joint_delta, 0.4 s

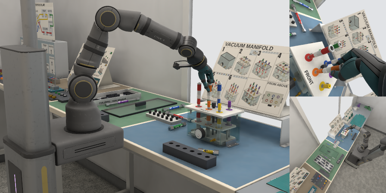R joints 26 15 -6 101 43 32 -81, 519 -208 219, 14 -23 -96, 96 26 7, 4, tips 12 27 104, 13 49 106, 6 38 53. Torso joints 584. Base. Camera -653 -1241 553, 61 76 -23, 78 -63 0

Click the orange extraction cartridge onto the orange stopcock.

R509516510510524483471496t503514496i502486495m500500500
